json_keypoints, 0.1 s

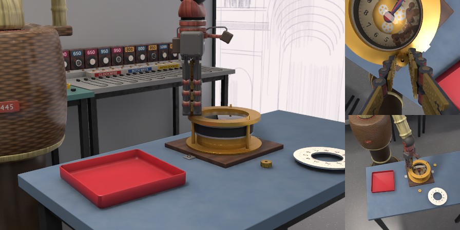R 434 411 113, 0 -1 -100, 84 -54 0, 22. Camera 1341 -67 334, -88 41 -23, 43 91 -1
{"arm": {"points": [434.4, 411.2, 232.6, 416.4, 421.9, 112.5, 452.2, 399.2, 112.6]}}

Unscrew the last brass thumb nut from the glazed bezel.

{"arm": {"points": [434.8, 411.5, 232.4, 419.5, 418.3, 112.4, 450.0, 403.3, 112.5]}}
